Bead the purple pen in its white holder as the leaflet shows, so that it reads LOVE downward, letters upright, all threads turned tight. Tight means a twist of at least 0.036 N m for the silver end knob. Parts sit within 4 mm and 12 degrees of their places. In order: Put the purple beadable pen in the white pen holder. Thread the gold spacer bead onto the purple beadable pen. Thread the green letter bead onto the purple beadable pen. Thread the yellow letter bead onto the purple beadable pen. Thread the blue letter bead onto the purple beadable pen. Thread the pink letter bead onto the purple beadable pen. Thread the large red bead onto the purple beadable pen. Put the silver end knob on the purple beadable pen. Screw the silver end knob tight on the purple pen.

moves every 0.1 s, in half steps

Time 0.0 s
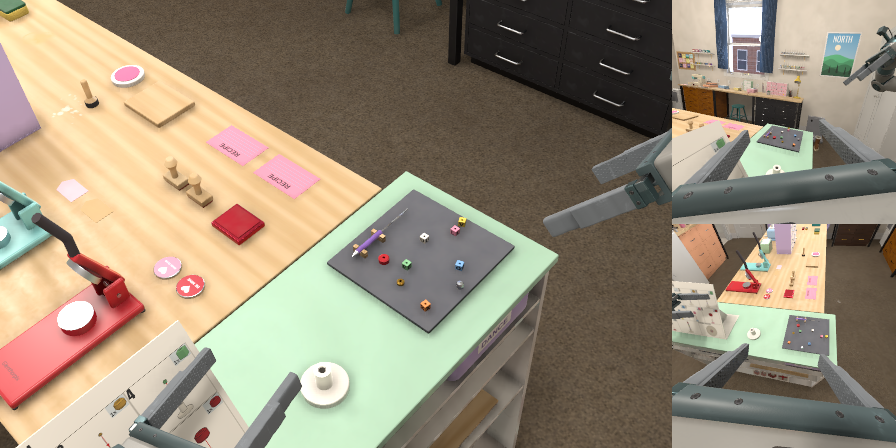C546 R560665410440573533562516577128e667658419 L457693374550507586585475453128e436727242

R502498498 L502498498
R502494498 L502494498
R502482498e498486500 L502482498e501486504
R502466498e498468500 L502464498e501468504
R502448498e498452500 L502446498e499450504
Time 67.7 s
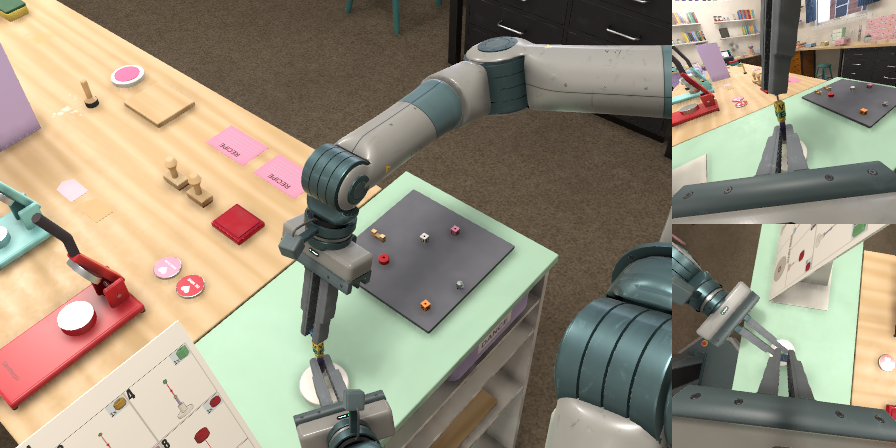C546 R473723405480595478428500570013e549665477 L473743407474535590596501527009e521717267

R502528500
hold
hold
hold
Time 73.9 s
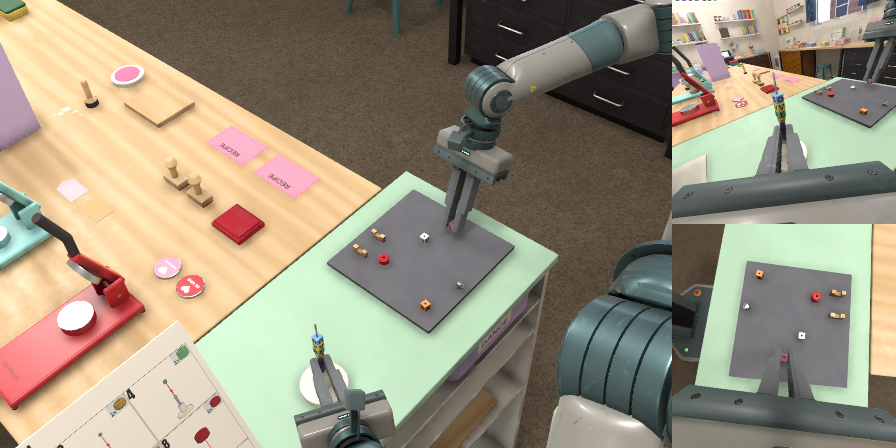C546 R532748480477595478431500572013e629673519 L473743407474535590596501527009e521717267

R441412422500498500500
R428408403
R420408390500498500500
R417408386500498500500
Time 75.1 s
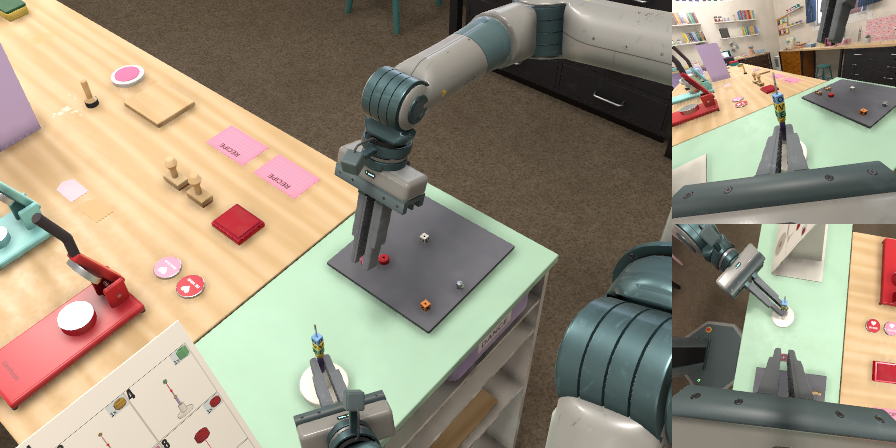C546 R491711427478595478429500570013e570658501 L473743407474534590596501527009e521717267

R413496381498498502500
R420502394
R433506412
R446506431
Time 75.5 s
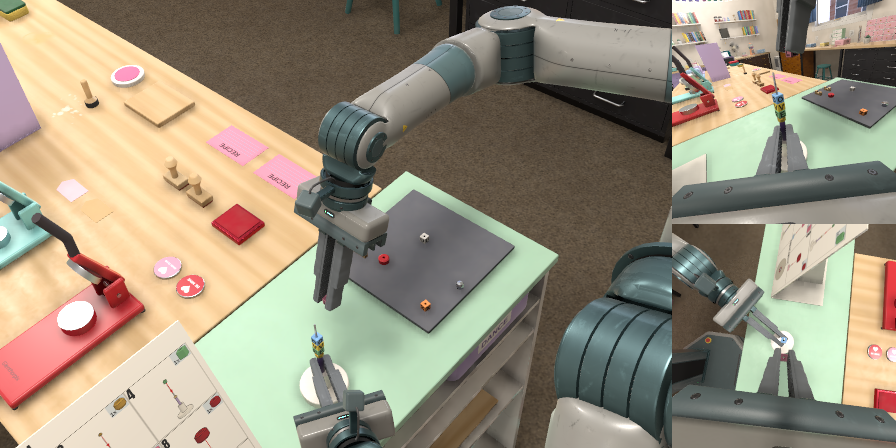C546 R477712410478595477428500569013e554658486 L473743407474534590596501527009e521717267

R463508451500500502500
R475508469
R488506484
hold
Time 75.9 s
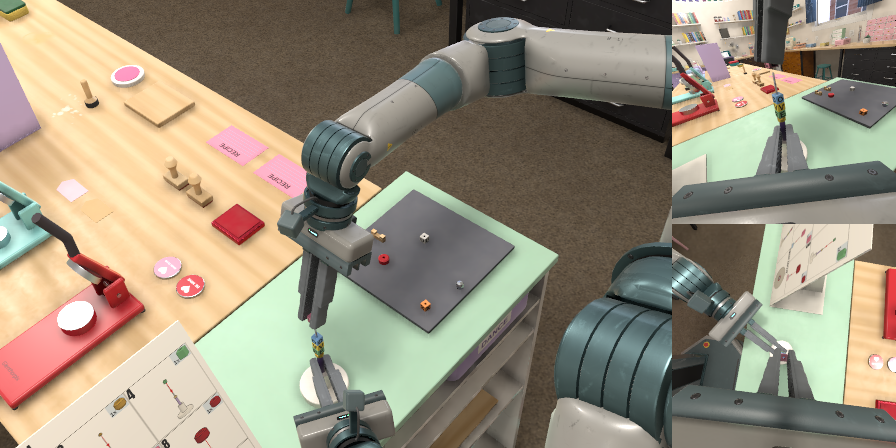C546 R473713405478595478428500569013e549658479 L473743407474534590596501527009e521717267

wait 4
R504498501
hold
hold
hold
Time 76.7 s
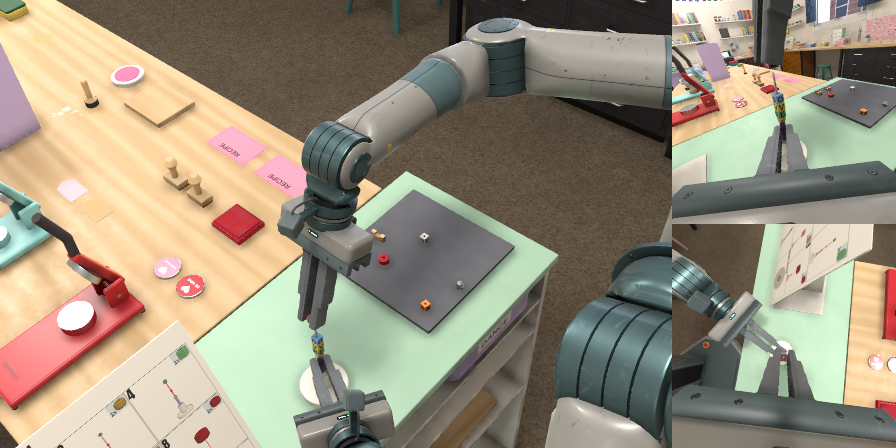C546 R473713405478595478428500569013e548658479 L473743407474534590596501527009e521717267

R504498499
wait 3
R502500500
R502502500
R502506500
R504506499
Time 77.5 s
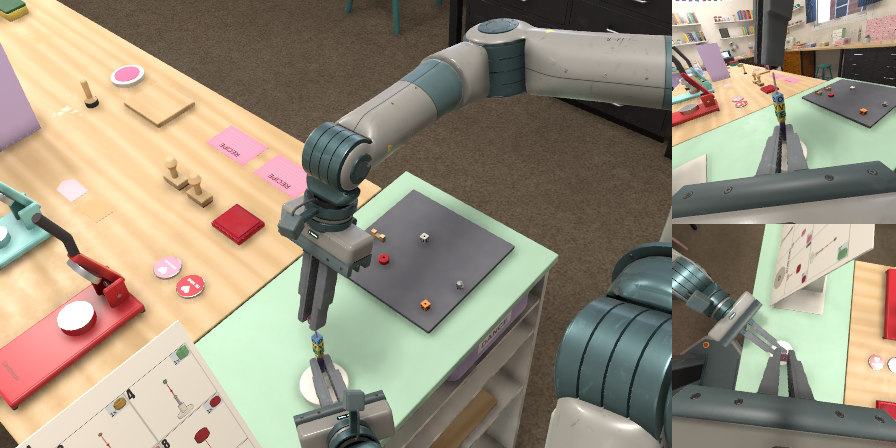C546 R473714405478595478428500569013e549658479 L473743407474534590596501527009e521717267

R504508499
R504508501
R502510502
R502510502
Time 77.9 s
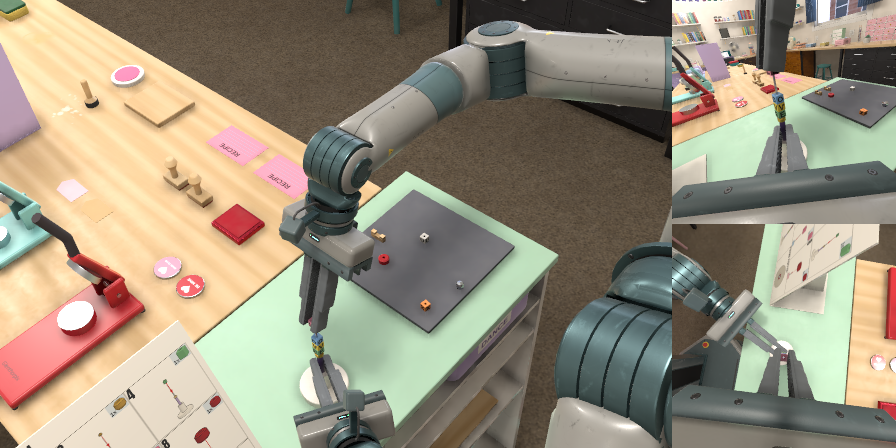C546 R473715405478595478428500569013e549659479 L473743407474534590596501527009e521717267

R502510500
R502510500
R502512500
R502512500
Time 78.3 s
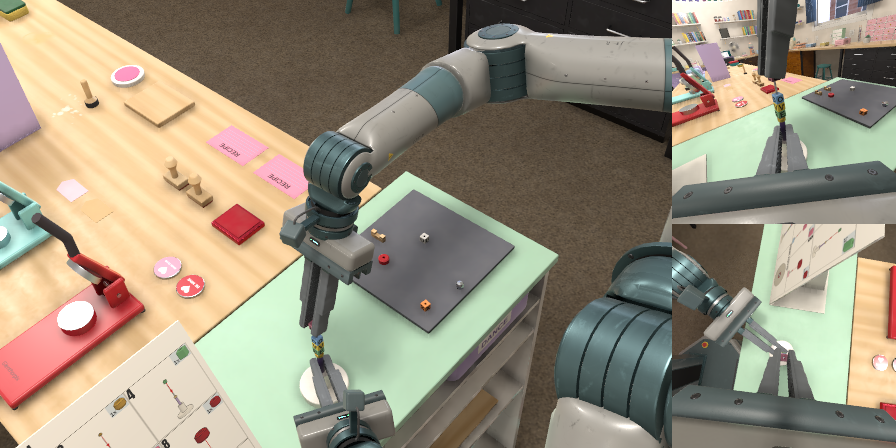C546 R473717405478595478428500569013e549661479 L473743407474534590596501527009e521717267

R502512500
R502512500
R504512499
R504512499
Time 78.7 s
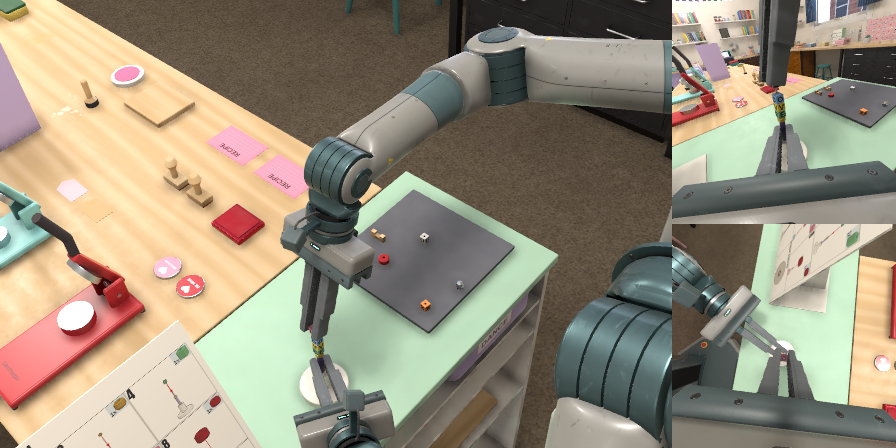C546 R473720405478595478428500569013e549662479 L473743407474534590596501527009e521717267

R504512501
R502510502
R502508502
R502506500
